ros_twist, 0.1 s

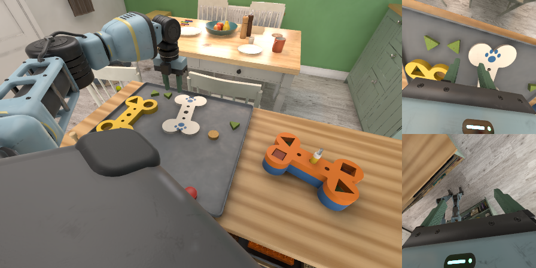R 383 -360 230, 1 0 -100, 0 -100 0, 110. L 521 586 71, 1 0 -100, 44 -90 0, 42. Base. Head 46 46. Camera 156 58 464, 49 50 -72, 72 -70 0

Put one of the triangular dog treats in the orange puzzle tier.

right_twist: {linear: {x: 0.000, y: 0.000, z: 0.000}, angular: {x: 0.00, y: 0.00, z: 0.00}}
right_gripper: {position: 0.110}
left_twist: {linear: {x: -0.005, y: 0.161, z: -0.048}, angular: {x: -0.04, y: 0.07, z: 0.13}}
left_gripper: {position: 0.042}
cmd_vel: {linear: {x: 0.000, y: 0.000}, angular: {z: 0.00}}
head: {pan: 0.00, tilt: 0.00}
